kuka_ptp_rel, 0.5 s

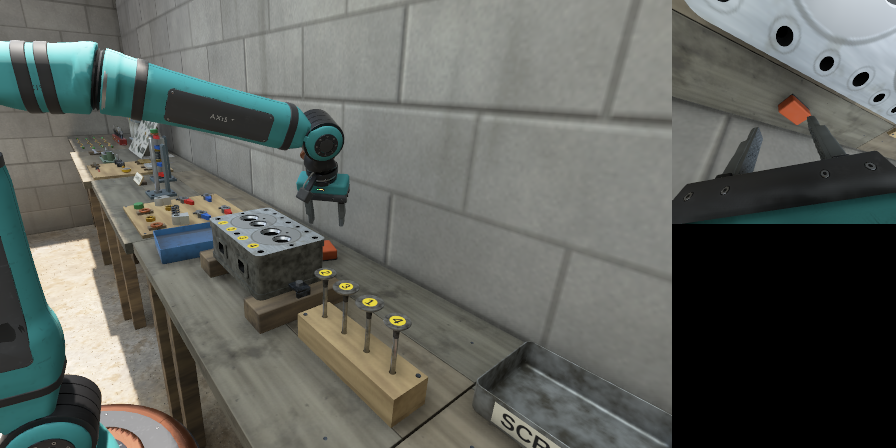R joints 13 -6 110 20 63 -58, 646 -68 938, 30 24 -92, -61 79 0, 63. Camera 114 -705 1233, 62 70 -35, 76 -66 3

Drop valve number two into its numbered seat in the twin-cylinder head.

PTP_REL {A1 2.66, A2 -4.08, A3 1.64, A4 -6.12, A5 -2.18, A6 20.42}
